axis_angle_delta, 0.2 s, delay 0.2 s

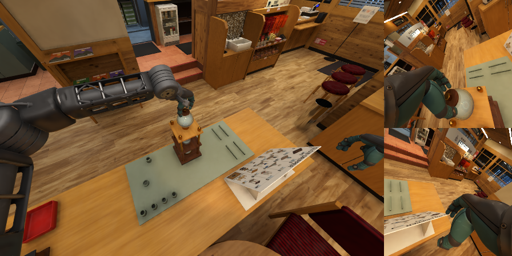R 536 -458 411, -1 0 -100, 99 -11 -1, 62, tips 15 8 125, 23 85 126, 6 85 126, -10 41 66. L 641 140 406, 3 10 -100, -94 33 1, 48, tips 15 -14 124, 24 -78 125, 6 -78 125, -10 -43 56. Head 13 52. Camera 234 16 812, 61 13 -78, 22 -98 0

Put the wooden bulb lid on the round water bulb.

right position: 0.0 0.0 0.1; gripper: 6.2; thumb: 0.0 0.0 0.0; index: 0.0 0.0 0.0; middle: 0.0 0.0 0.0; ring: 0.0 0.0 0.0
left position: -1.1 2.7 3.4; rotation: -0.57 -0.82 -0.01 0.1; gripper: 6.0; thumb: 0.0 0.5 0.0; index: 0.0 -0.7 0.0; middle: 0.0 -0.7 0.0; ring: 0.0 0.3 0.9
head: -0.2 0.1
